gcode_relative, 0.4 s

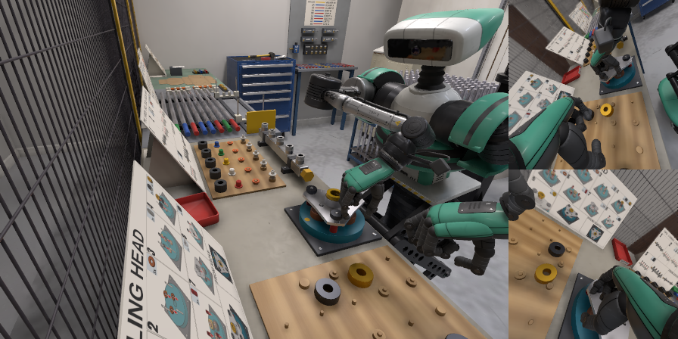R 411 191 84, 1 0 -100, 98 -20 1, 24, tips 15 17 124, 16 68 125, 6 43 75, -10 40 66, -22 39 59. L 415 390 143, 0 0 -100, -50 86 0, 23, tips 16 -20 106, 17 -73 107, 6 -44 74, -10 -40 67, -22 -39 60. Base. Camera 806 591 480, -29 -83 -48, -95 32 1

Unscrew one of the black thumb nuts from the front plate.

T1 G91 G1 X-3.6 Y-17.0 Z-0.2 A0.0 B0.0 C0.0 S27.9
T1 M100 (index) -0.4 10.3 1.0
T2 G91 G1 X0.0 Y0.0 Z0.0 A0.0 B0.0 C0.0 S23.5
